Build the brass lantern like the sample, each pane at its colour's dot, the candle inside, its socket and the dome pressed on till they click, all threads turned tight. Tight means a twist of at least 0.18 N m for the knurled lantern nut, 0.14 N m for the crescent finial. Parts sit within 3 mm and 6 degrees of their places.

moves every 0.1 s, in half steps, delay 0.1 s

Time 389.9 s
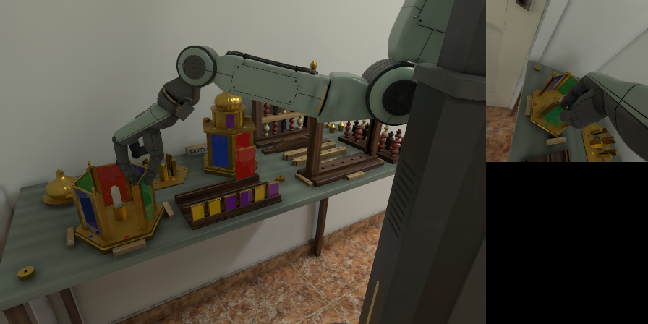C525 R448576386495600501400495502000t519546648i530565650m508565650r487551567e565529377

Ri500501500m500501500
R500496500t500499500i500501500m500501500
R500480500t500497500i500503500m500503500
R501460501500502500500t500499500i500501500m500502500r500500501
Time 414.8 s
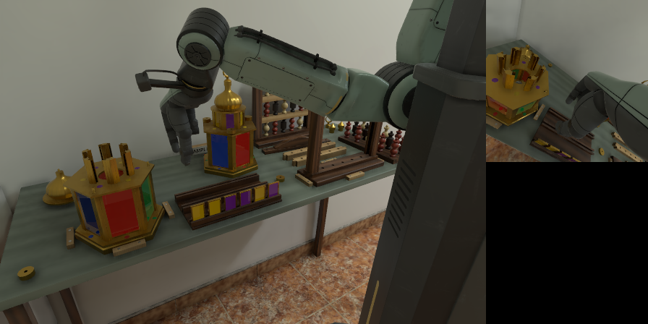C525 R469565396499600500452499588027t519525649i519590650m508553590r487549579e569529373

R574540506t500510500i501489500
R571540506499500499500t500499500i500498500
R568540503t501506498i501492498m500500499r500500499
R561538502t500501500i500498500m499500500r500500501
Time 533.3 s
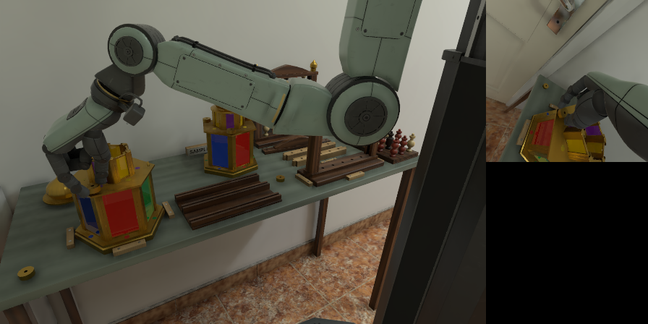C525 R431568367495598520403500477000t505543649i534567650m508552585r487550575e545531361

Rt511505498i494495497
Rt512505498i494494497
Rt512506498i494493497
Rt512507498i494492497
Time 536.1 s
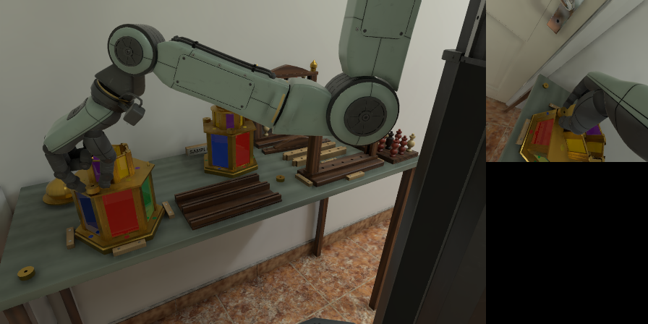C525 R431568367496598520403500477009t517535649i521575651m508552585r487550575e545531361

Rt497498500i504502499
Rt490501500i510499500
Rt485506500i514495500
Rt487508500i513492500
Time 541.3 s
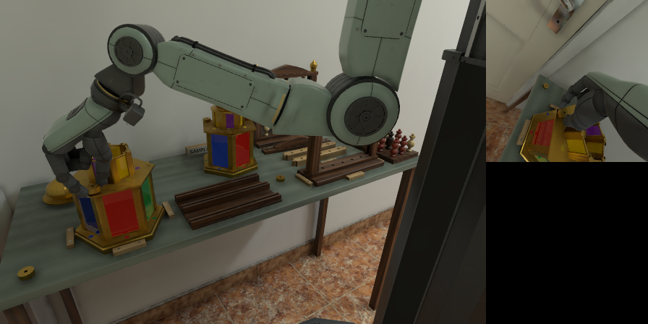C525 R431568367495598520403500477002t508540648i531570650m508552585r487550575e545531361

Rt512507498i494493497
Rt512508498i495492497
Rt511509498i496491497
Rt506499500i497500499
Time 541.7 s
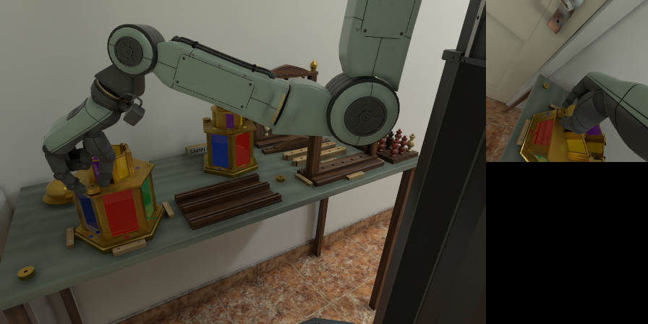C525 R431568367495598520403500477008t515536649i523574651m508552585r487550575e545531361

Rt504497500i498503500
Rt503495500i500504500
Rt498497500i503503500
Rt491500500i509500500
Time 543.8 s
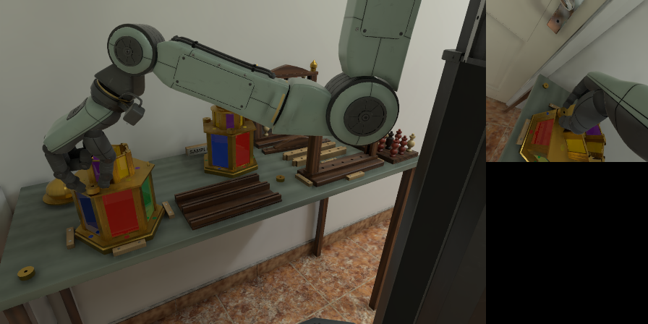C525 R431568367496598520403500477008t518536648i521574651m508552585r487550575e545531361

Rt500495500i502503500
Rt494498500i507501500
Rt487503500i512497500
Rt485507500i514493500
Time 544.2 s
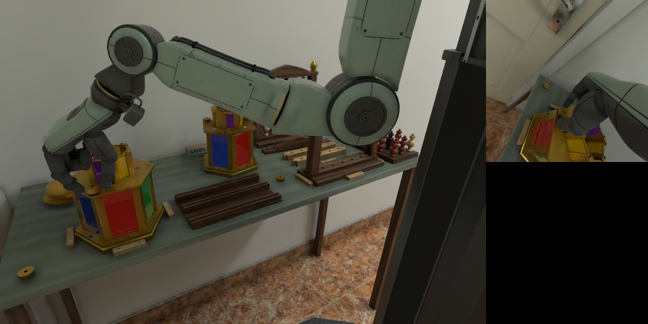C525 R431568367495598520403500477014t517531648i524578650m508552585r487550575e545531361

Rt489509500i510492500
Rt498509500i503492499
Rt505510499i496490498
Rt508510499i493490497
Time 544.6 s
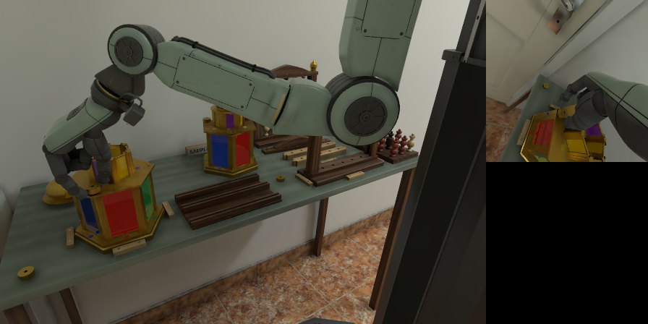C525 R431568367495598520403500477001t503540649i538569650m508552585r487550575e545531361

Rt509506500i495493499
Ri496494498
Rt509505499i496494497
Rt510505499i495495497
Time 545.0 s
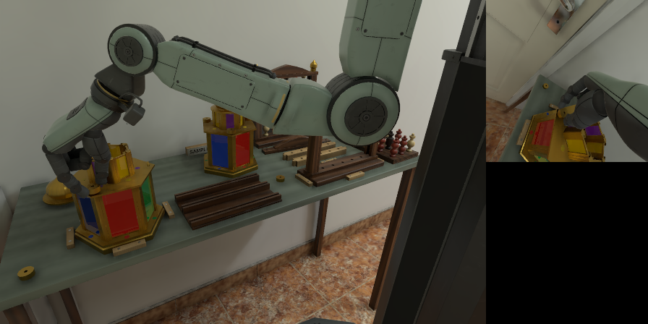C525 R431568367495598520403500477000t506542649i534567651m508552585r487550575e545531361

Rt511505498i494495497
Rt512506498i493494497
Rt512507498i494493497
Rt511508498i494492497
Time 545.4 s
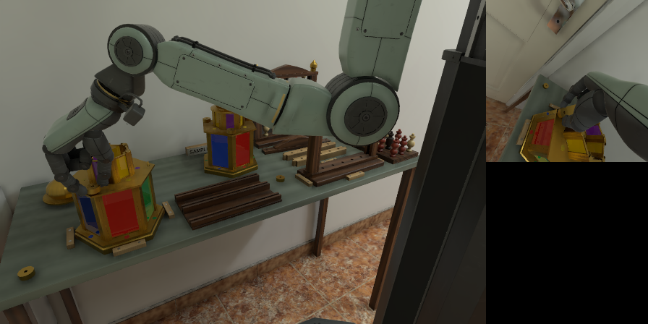C525 R431568367495598520403500477004t511539649i528572650m508552585r487550575e545531361

Rt510509497
Rt505498500i497501500
Rt503495500i499503500
Rt502495500i500504500
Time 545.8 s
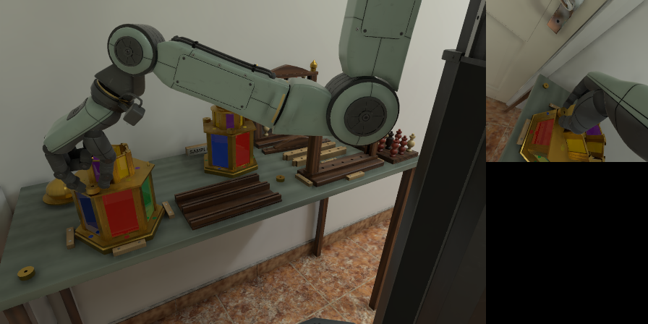C525 R431568367496598520403500477008t518536649i521574650m508552585r487550575e545531361

Rt496497500i504503500
Rt489501500i510499500
Rt485506500i514495500
Rt487509500i513492500
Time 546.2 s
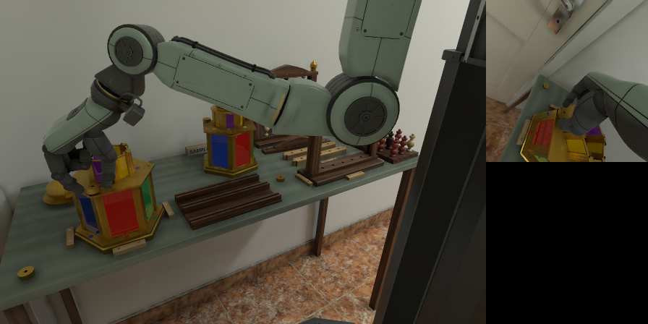C525 R431568367495598520403500477014t514531649i526578651m508552585r487550575e545531361

Rt494509500i506492499
Rt502509499i498491498
Rt507510499i494490497
Rt510506500i495492498
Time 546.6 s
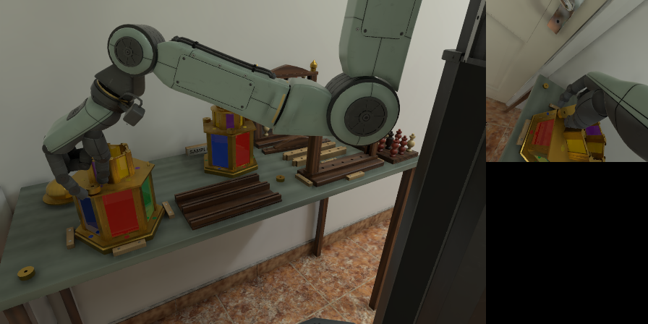C525 R431568367495598520403500477000t504542649i537568650m508552585r487550575e545531361

Ri496494498
Rt509505499i496494498
Rt510504499i495495498
Rt511504498i494495497
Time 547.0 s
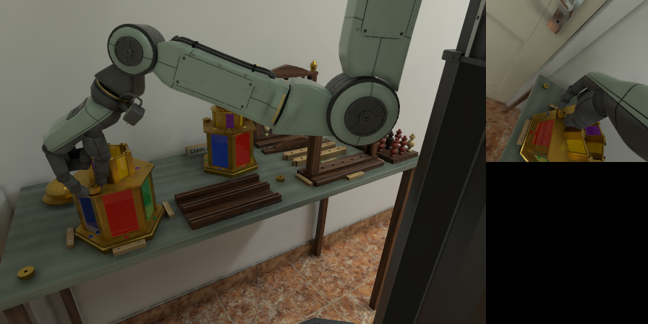C525 R431568367495598520403500477000t506542649i534568650m508552585r487550575e545531361

Rt512505498i493494497
Rt512506498i493493497
Rt512507498i494492497
Rt511509498i496491497
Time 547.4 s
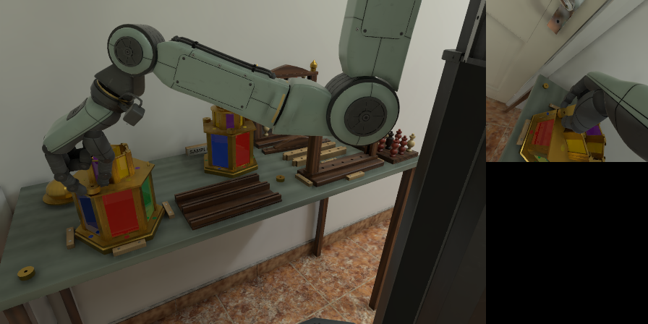C525 R431568367495598520403500477006t512538648i527572651m508552585r487550575e545531361

Rt506499500i496500499
Rt504497500i498502499
Rt503495500i499504499
Rt500497500i503503500
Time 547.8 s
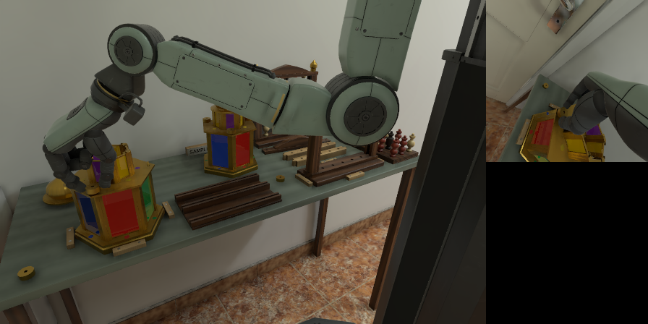C525 R431568367496598520403500477011t518534649i521575650m508552585r487550575e545531361

R500500500t493500500i508501500
Rt487504500i513496500
Rt485508500i514493500
Rt491509500i509492500
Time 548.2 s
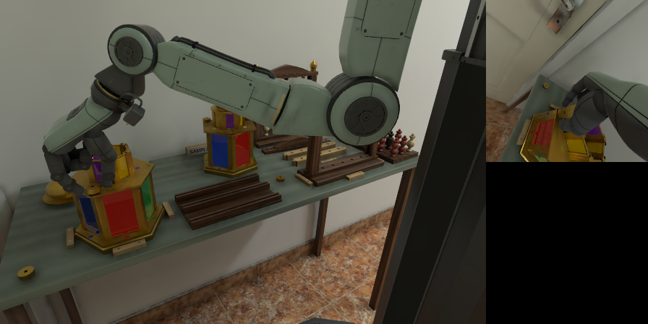C525 R431568367495598520403500477013t512533649i529577650m508552585r487550575e545531361

Rt499509499i502492499
Rt505510499i495490498
Rt508510499i493490497
Rt509506500i495493498
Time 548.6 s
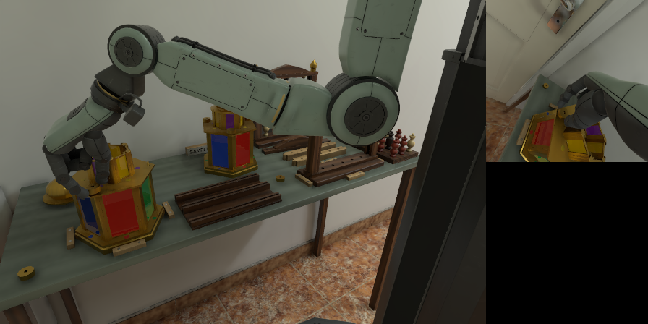C525 R431568367495598520403500477000t504542648i537567650m508552585r487550575e545531361

Rt509505500i496493498
Rt509505499i495494497
Rt511504499i494494497
Rt512505498i494494497
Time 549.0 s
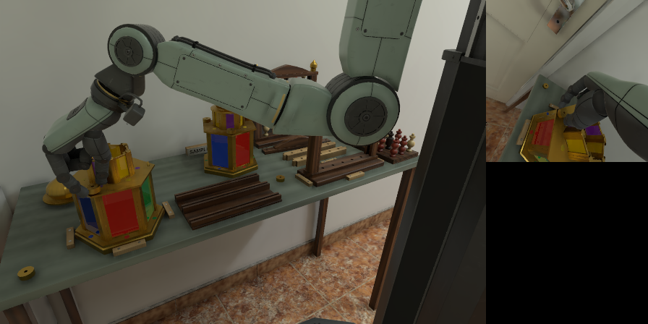C525 R431568367495598520403500477000t506542649i533569650m508552585r487550575e545531361

Rt513506498i494493497
Rt513507498i494492497
Rt512508498i494491497
Rt510509498
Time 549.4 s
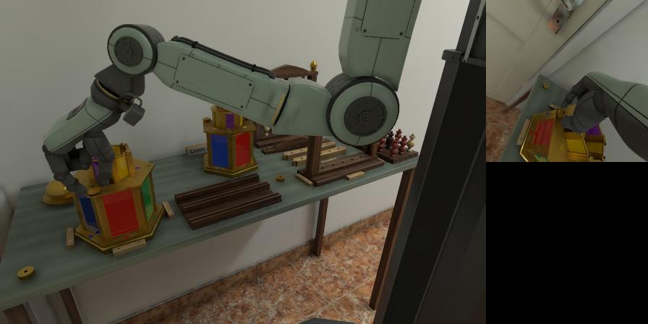C525 R430568367495598520403500477007t513537648i526573651m508552585r487550575e545531361

Rt505498500i498500499
Rt503495500i500503499
Rt501495500i501503499
Rt495498500i505502500
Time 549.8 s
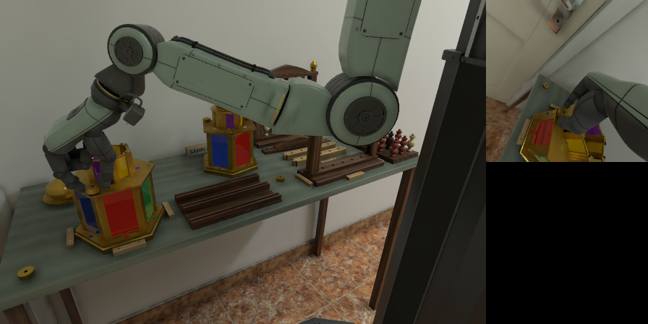C525 R431568367496598520403500477011t519534649i521576650m508552585r487550575e545531361

Rt488502500i511498500
Rt485507500i514494500
Rt488508500i512492500
Rt495509500i504492500
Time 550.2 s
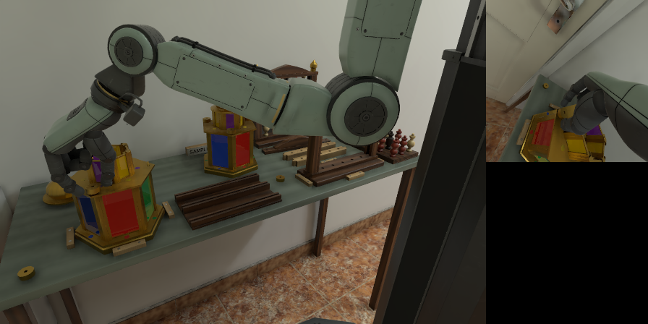C525 R431568367495598520403500477011t508534649i532575650m508552585r487550575e545531361

Rt503510499i497491498
Rt508511499i494489497
Rt509506500i495493498
Rt509504500
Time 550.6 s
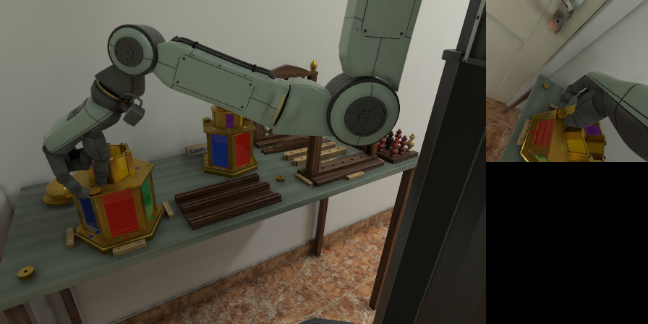C525 R431568367495598520403500477000t505544649i536567650m508552585r487550575e545531361

Rt509504499i495494497
Rt510504498i495494497
Rt511505498i494494497
Rt511505498i493494497
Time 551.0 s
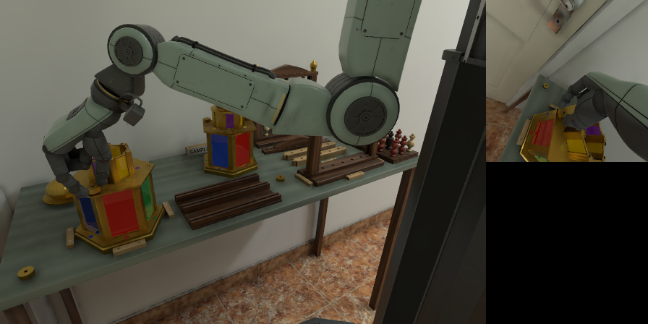C525 R430568367495598520403500477001t508541649i533569650m508552585r487550575e545531361

Rt511506498i493493497
Rt511508498i494492497
Rt510509498i496491497
Rt505498500i497500499
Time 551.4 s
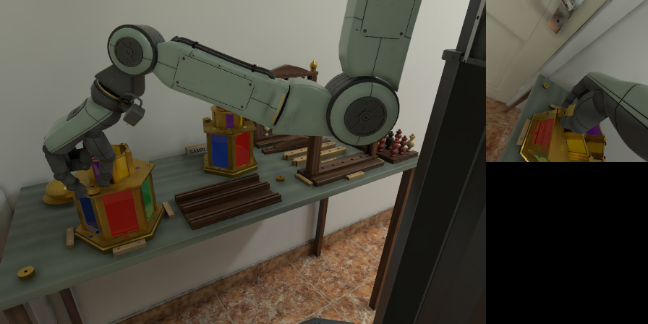C525 R431568367496598520403500477007t515537648i524573650m508552585r487550575e545531361

Rt503496500i499503500
Rt502495500i500504500
Rt498497500i503503500
Rt491500500i509500500
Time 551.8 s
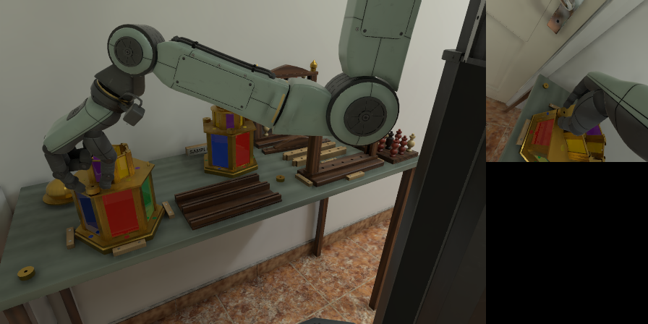C525 R431568367495598520403500477012t519533649i521576650m508552585r487550575e545531361

Rt486505500i514495500
Rt486508500i514492500
Rt492509500i507492499
Rt501509500i500492499
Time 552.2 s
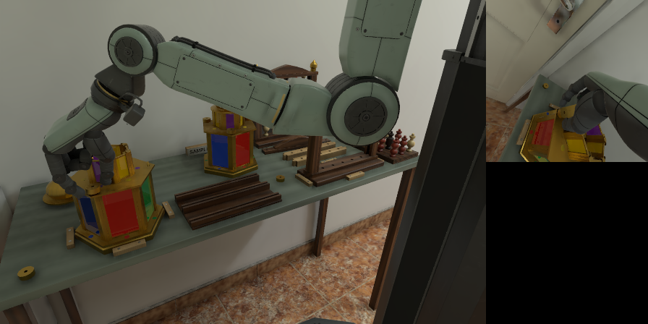C525 R431568367495598520403500477008t505536649i536573651m508552585r487550575e545531361

Rt506510499i494490498
Rt509509499i494490498
Rt508505500i495494498
Rt509504499
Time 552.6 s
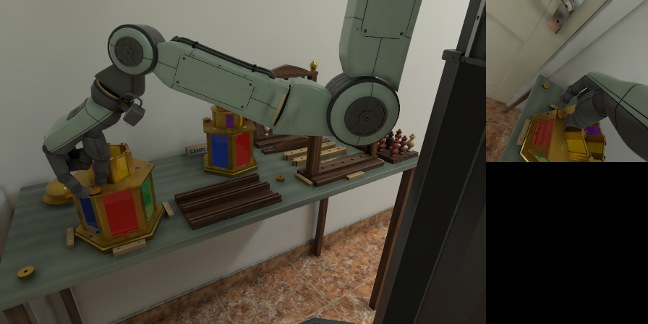C525 R431568367495598520403500477000t505543649i535567650m508552585r487550575e545531361

Rt510504499i495495497
Rt510504499i494495497
Rt511505499i493494497
Rt512506498i493494497
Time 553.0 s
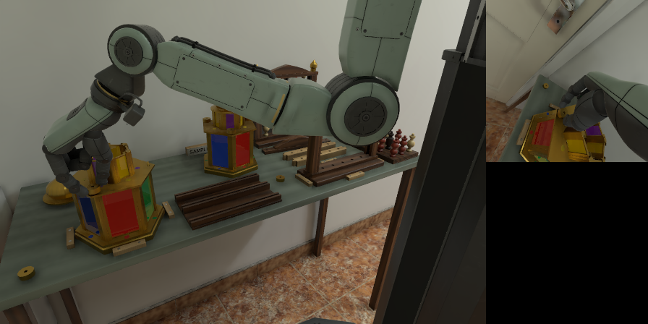C525 R431568367495598520403500477001t508541648i531570650m508552585r487550575e545531361

Rt513506498i494493497
Rt513507498i496492497
Rt512508498i498491497
Rt508506499i499494498
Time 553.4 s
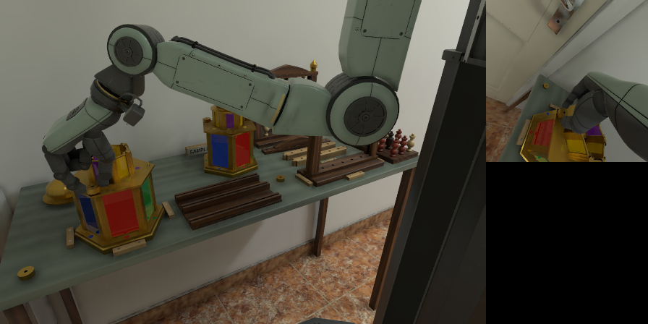C525 R430568367495598520403500477006t512537648i523573650m508552585r487550575e545531361

Rt506499500i499501499
Rt505494500i499505500
hold
hold
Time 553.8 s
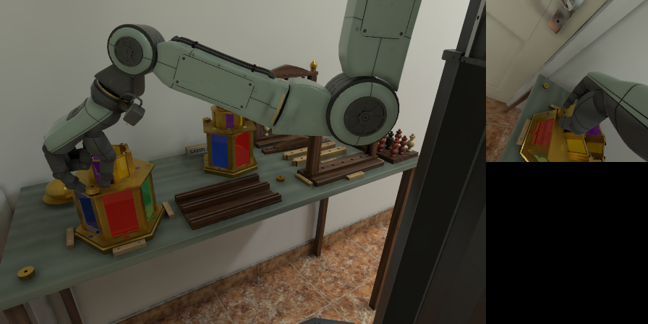C525 R431568367496598520403500477010t518534648i521575650m508552585r487550575e545531361

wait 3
Rt500501500i499501500m500500502r500499501
Ri499502500m500500503r500499504
Rr500499504
R500492500t500498501i499504500m500500503
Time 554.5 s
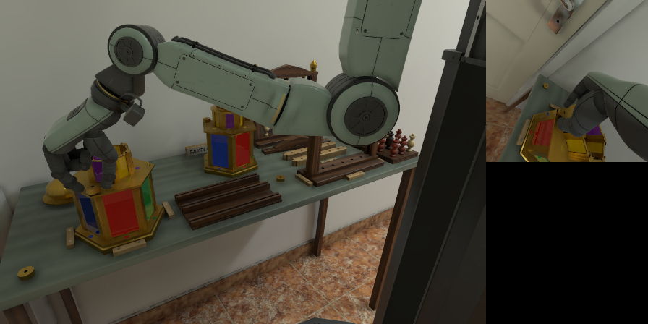C525 R431568367495598520403500477015t519532648i520579650m508552587r487549577e545531361

R499474498t500497501i499504500
R486464487498504501500
R462474471495512499500
R444498458492518498500
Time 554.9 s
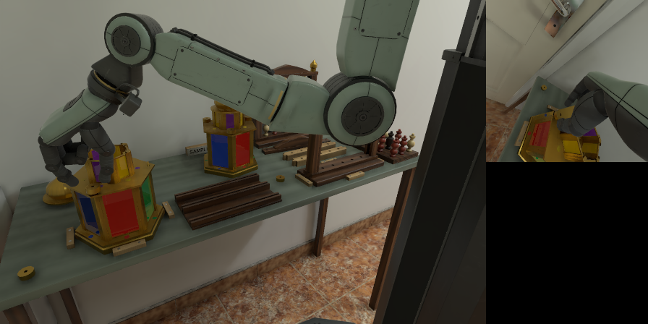C525 R429563366495598520402499478019t519529649i520583650m508552590r487549579e543531361

R434526453489522497500
R435546455488526500500
R439558461487526501500
R444568467488526503500
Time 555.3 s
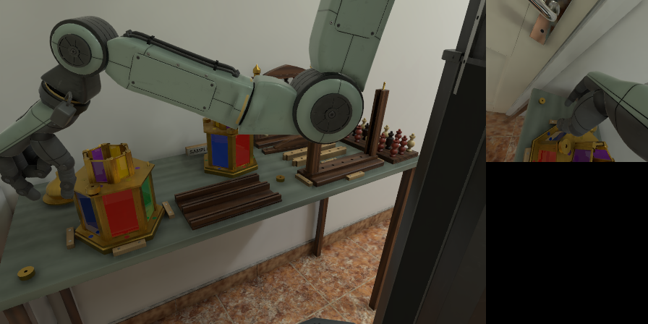C525 R416568356500599513400501495020t519529649i520583650m508552590r487549579e530530360

R450574473488526503500
R459576480488524503500
R468572488490520503500
R478560494493516504500
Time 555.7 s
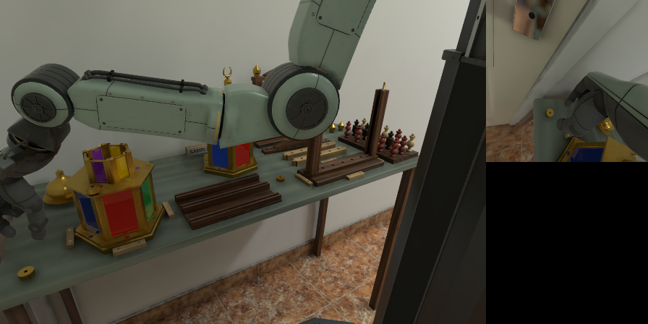C525 R405583350501600503401501514020t519529649i520583650m508552590r487549579e520527358

R487546498
R496530500
R498514501
hold
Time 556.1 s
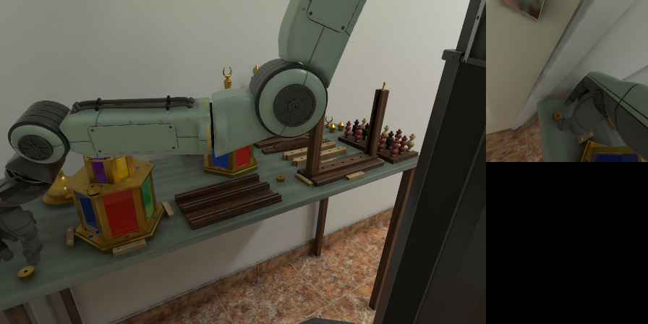C525 R401594349500600500402500521020t519529649i520583650m508552590r487549579e517526357

hold
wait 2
R503510501
R503522501
R501528502
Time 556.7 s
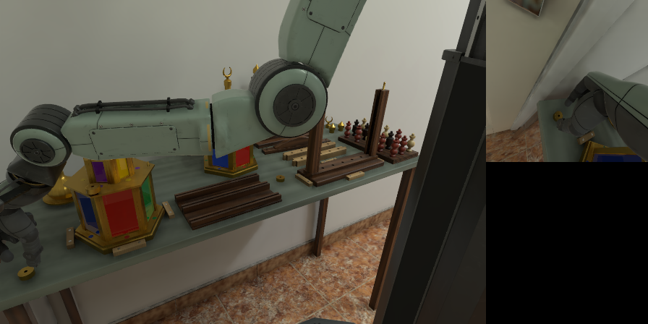C525 R401595349500600500402500521020t519529649i520583650m508552590r487549579e517526357

R500528500
R500524500
R500516500
R500508500
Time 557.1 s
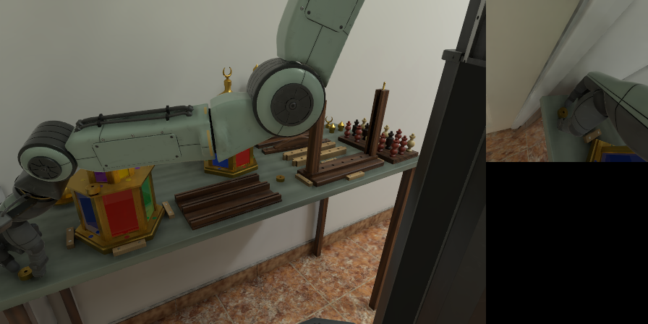C525 R402601349500600500402500521020t519529649i520583650m508552590r487549579e516526357

hold
hold
Rt500504500i500497500
Rt501507500i501494500
hold
